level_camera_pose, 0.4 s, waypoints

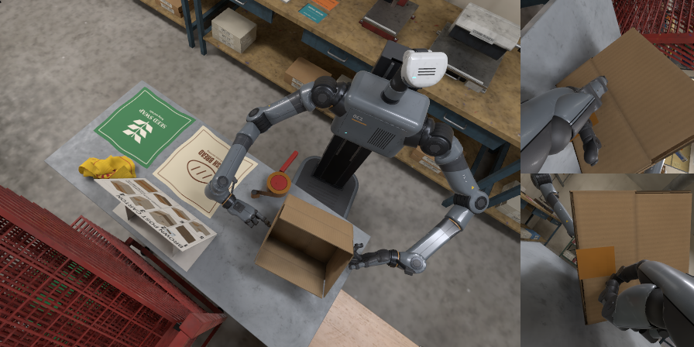R 65 1220 341, 46 83 -32, 67 -56 -49, 0, tips 35 77 94, 29 105 122, 6 40 64, -13 38 59. L 422 1113 232, -74 -31 60, 60 -70 38, 0, tips 58 -103 73, 32 -130 110, 6 -35 94, -21 -135 105. Base. Camera 1299, 6 91 42, 100 -7 0
R516805335546583468567444451000t500500500i500500500m500500500r500500500 L605778308426469560560430538000t500500500i500500500m500500500r500500500 B500500500

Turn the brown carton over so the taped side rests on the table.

R512805328546583468568444452000t501500501i502514495m500500501r500500501 L600778301427468560561430538000i499502502r501509508
